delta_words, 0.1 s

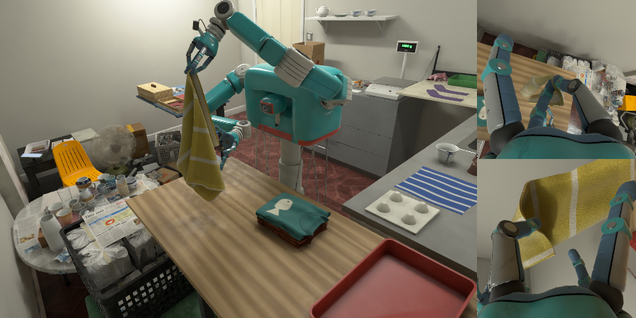R -122 533 1106, -51 3 -86, 86 -1 -51, 59, tips 0 -36 124, 90 0 114, 0 36 123, -96 0 109. L -171 190 1008, -61 68 -41, -73 -68 -6, 0, tips 0 1 123, 75 0 122, 0 -7 125, -76 0 122. Base. Camera 760, -3 46 89, 100 7 0

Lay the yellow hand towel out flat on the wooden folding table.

R right 6 up 20 near 13 tipnear 4 tipleft 3 open 1t500500500i504500496m500500500r500500500 L right 0t500471475i500500500m500541460r500500500 B500500500
